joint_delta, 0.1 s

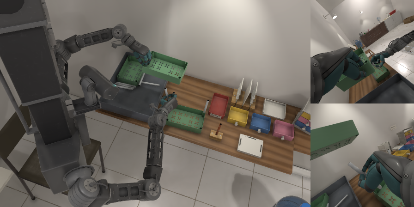R joints 55 8 -64 86 6 -33 109, 620 205 173, 21 89 -40, 96 -11 26, 0, tips 18 35 107, 19 57 107, 7 45 63, -10 43 56. L joints 109 82 -88 101 125 -60 -29, 527 341 326, 20 -28 -94, -64 69 -35, 0, tips 15 -39 124, 23 -53 125, 4 -53 125, -12 -52 121. Torso joints 209. Base. Camera 61 -747 1500, 28 55 -79, 92 -38 6

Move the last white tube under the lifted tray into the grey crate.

R557504447519544466445499t501509496i501492495m500500500r500499501 L499501500501501503498500t499486495i497514494m500503498r501505498 B500500500
